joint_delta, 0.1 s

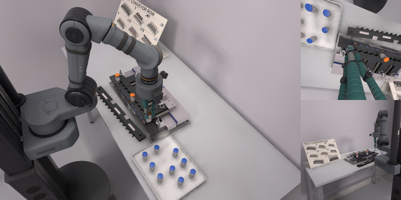R joints -3 30 3 121 -18 66 68, 453 -109 975, 0 0 -100, -93 37 0, 21. Torso joints 709. Base. Camera 209 -660 1746, 27 60 -75, 92 -40 1

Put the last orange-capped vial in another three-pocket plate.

R475502506522515466532496 B500500500
